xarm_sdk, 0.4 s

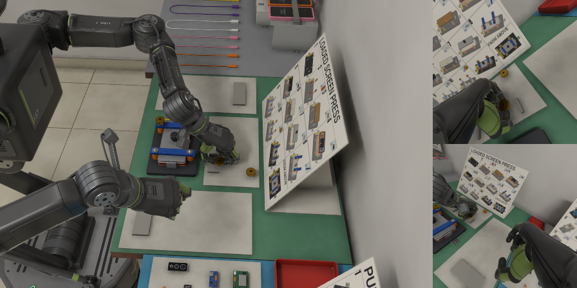R 466 -299 152, -8 33 -94, 98 20 -1, 22, tips 16 21 107, 17 73 108, 6 43 74, -10 40 66, -21 39 60. L 578 -53 1, 0 0 -100, -100 -1 0, 10, tips 17 -28 106, 18 -63 108, 7 -44 70, -10 -40 62, -21 -39 56. Base. Camera 607 -860 934, -3 69 -73, 100 6 1
right.set_servo_cartesian([466.2, -299.0, 152.0, -179.4, -19.8, 101.2])
right.set_gripper_position(195)
right.move_thumb(16.5, 21.1, 106.5)
right.move_index(16.7, 73.0, 107.9)
right.move_middle(5.9, 43.3, 74.0)
right.move_ring(-9.9, 40.4, 66.4)
right.move_little(-21.4, 39.3, 59.7)
left.set_servo_cartesian([577.6, -53.4, 1.1, -179.8, 0.1, -89.6])
left.set_gripper_position(91)
left.move_thumb(17.4, -28.3, 106.4)
left.move_index(18.0, -63.4, 108.2)
left.move_middle(6.7, -43.8, 69.9)
left.move_ring(-9.5, -40.0, 62.0)
left.move_little(-20.7, -39.4, 55.8)
base.move(0.0, 0.0, 0.0)

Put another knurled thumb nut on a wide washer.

right.set_servo_cartesian([466.3, -298.9, 152.0, -179.4, -19.8, 101.2])
right.set_gripper_position(199)
right.move_thumb(16.4, 21.0, 106.4)
right.move_index(16.6, 73.0, 107.8)
right.move_middle(5.8, 43.7, 74.2)
right.move_little(-21.2, 39.3, 59.8)
left.set_servo_cartesian([577.8, -53.9, 14.9, -179.8, 0.1, -89.6])
left.set_gripper_position(0)
left.move_thumb(17.6, -30.2, 105.0)
left.move_index(18.7, -58.5, 105.8)
left.move_middle(6.7, -43.8, 65.9)
left.move_ring(-9.5, -40.0, 59.0)
left.move_little(-20.7, -39.4, 53.8)
